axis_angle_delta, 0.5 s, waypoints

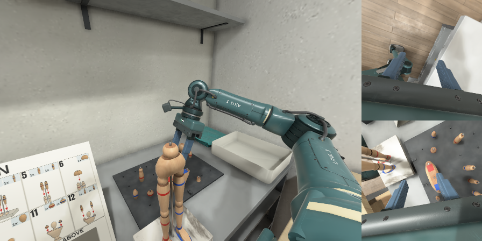R 432 -330 197, 6 35 -93, 98 -22 -2, 60. L 182 511 101, 1 0 -100, 99 10 1, 66. Base. Head -40 20. Camera 100 -60 463, 72 -60 -34, -64 -77 0

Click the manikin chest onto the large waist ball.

right position: 2.9 -1.4 -11.0; rotation: 0.32 -0.05 0.94 11.7
left position: 0.0 0.0 0.0
base: 0.0 0.0 0.0
head: 0.0 0.1
